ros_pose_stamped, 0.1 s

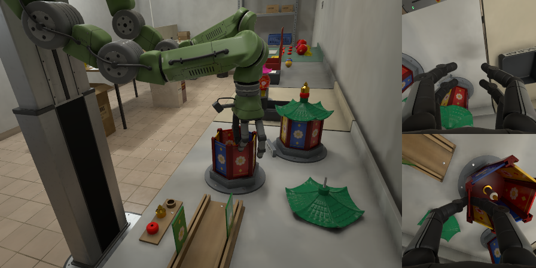R 598 -56 130, 0 0 -100, -51 86 0, 0, tips 19 -6 145, 18 8 146, -18 51 146, -18 -51 147. L 534 325 181, 7 -2 -100, 26 97 0, 44, tips 18 30 147, 18 -30 146, -18 -30 147, -18 30 147. Base. Camera 704 -679 473, -32 84 -43, 94 33 -6
right_pose: {position: {x: 0.5983, y: -0.0559, z: 0.1303}, orientation: {x: 0.262, y: -0.965, z: 0.000, w: 0.002}}
right_gripper: {position: 0.0000}
right_thumb: {thumb_x: 0.0189, thumb_y: -0.0057, thumb_z: 0.1454}
right_index: {index_x: 0.0184, index_y: 0.0076, index_z: 0.1456}
right_middle: {middle_x: -0.0184, middle_y: 0.0506, middle_z: 0.1464}
right_ring: {ring_x: -0.0184, ring_y: -0.0506, ring_z: 0.1466}
left_pose: {position: {x: 0.5341, y: 0.3255, z: 0.1810}, orientation: {x: 0.129, y: 0.991, z: -0.005, w: 0.035}}
left_gripper: {position: 0.0436}
left_thumb: {thumb_x: 0.0184, thumb_y: 0.0298, thumb_z: 0.1469}
left_index: {index_x: 0.0184, index_y: -0.0298, index_z: 0.1462}
left_middle: {middle_x: -0.0184, middle_y: -0.0297, middle_z: 0.1471}
left_ring: {ring_x: -0.0184, ring_y: 0.0296, ring_z: 0.1468}
base: {forward: 0.0000, left: 0.0000, turn_left: 0.000}

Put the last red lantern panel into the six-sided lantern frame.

right_pose: {position: {x: 0.5983, y: -0.0558, z: 0.1309}, orientation: {x: 0.262, y: -0.965, z: 0.000, w: 0.001}}
right_thumb: {thumb_x: 0.0189, thumb_y: -0.0167, thumb_z: 0.1464}
right_index: {index_x: 0.0184, index_y: 0.0176, index_z: 0.1456}
right_middle: {middle_x: -0.0184, middle_y: 0.0509, middle_z: 0.1471}
right_ring: {ring_x: -0.0184, ring_y: -0.0506, ring_z: 0.1465}
left_pose: {position: {x: 0.5343, y: 0.3253, z: 0.1810}, orientation: {x: 0.129, y: 0.991, z: -0.005, w: 0.035}}
left_gripper: {position: 0.0441}
left_index: {index_x: 0.0184, index_y: -0.0301, index_z: 0.1463}
left_middle: {middle_x: -0.0184, middle_y: -0.0301, middle_z: 0.1463}
left_ring: {ring_x: -0.0184, ring_y: 0.0300, ring_z: 0.1472}
base: {forward: 0.0000, left: 0.0002, turn_left: 0.000}
